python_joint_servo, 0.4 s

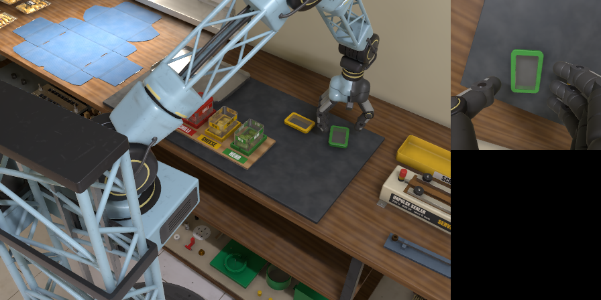R joints 31 49 15 92 -17 41 -116, 738 -259 82, 0 0 -100, -31 95 0, 73, tips 0 -50 176, 30 47 178, 0 47 178, -30 47 178. Torso joints 488. Base. Camera -444 -563 1119, 61 37 -70, 52 -86 0
arm.servo_j([0.545, 0.860, 0.259, 1.612, -0.302, 0.714, -2.024])
arm.gripper.move(0.073)
arm.move_thumb(0.000, -0.050, 0.176)
arm.move_index(0.030, 0.047, 0.178)
arm.move_middle(0.000, 0.047, 0.178)
arm.move_ring(-0.030, 0.047, 0.178)
torso.move(0.488)
base.move(0.000, 0.000, 0.000)

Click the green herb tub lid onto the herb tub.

arm.servo_j([0.539, 0.883, 0.253, 1.609, -0.309, 0.694, -2.017])
arm.gripper.move(0.074)
